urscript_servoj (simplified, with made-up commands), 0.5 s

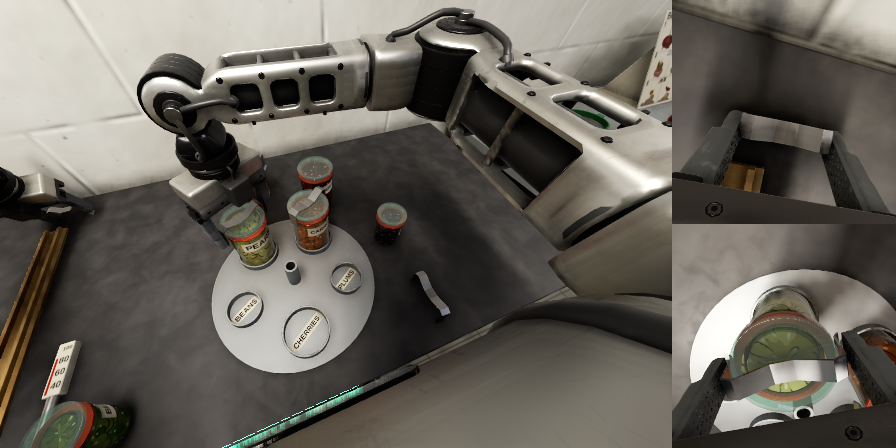R joints 93 8 -92 91 -87 88 49, 404 38 111, 0 1 -100, 56 -83 0, 89. L joints 80 41 -92 39 -89 55 2, 653 434 26, 41 2 -91, 6 -100 0, 63. Torso joints 407. Base. Head -20 52. Camera 111 -26 424, 58 -21 -78, -34 -94 0
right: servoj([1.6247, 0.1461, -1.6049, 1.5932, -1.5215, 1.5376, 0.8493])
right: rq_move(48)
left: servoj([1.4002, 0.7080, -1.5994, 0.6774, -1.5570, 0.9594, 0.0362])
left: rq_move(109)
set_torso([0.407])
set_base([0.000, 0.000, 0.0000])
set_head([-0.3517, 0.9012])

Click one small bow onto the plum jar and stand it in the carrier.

right: servoj([1.6533, 0.1555, -1.5807, 1.6011, -1.4916, 1.5666, 0.8487])
right: rq_move(39)
left: servoj([1.4400, 0.7485, -1.6070, 0.7655, -1.5757, 0.9919, 0.0719])
left: rq_move(132)
set_base([0.000, 0.000, 0.0001])
